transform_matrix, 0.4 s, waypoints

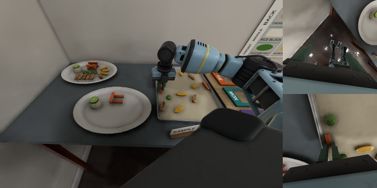R 506 -369 20, 1 0 -100, -51 -86 0, 13. L 374 256 310, -1 0 -100, 0 -100 0, 110. Base. Head -32 45. Camera 186 -43 425, 60 -37 -71, -53 -85 0
right matrix: 0.858 -0.514 0.006 0.506 -0.514 -0.858 -0.002 -0.369 0.006 -0.001 -1.000 0.020; gripper: 0.013
left matrix: 1.000 0.002 -0.006 0.374 0.002 -1.000 -0.003 0.256 -0.006 0.003 -1.000 0.310; gripper: 0.110
base: 0.000 0.000 0.000
head: -0.557 0.792

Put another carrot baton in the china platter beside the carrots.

right matrix: 0.858 -0.514 -0.001 0.507 -0.514 -0.858 0.002 -0.364 -0.002 -0.001 -1.000 0.043; gripper: 0.011
head: -0.555 0.793
